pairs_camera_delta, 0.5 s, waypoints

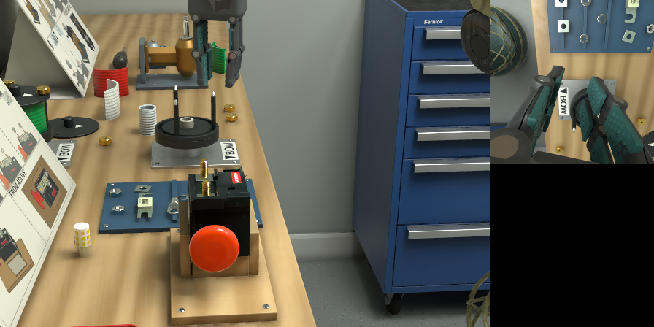R -41 -143 1261, 0 92 38, -98 -8 19, 31. Camera 525, 0 -93 -38

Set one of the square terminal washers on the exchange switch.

position x=+19 y=+100 z=-89 rotation rx=-0.6 ry=-16.6 rz=-6.8
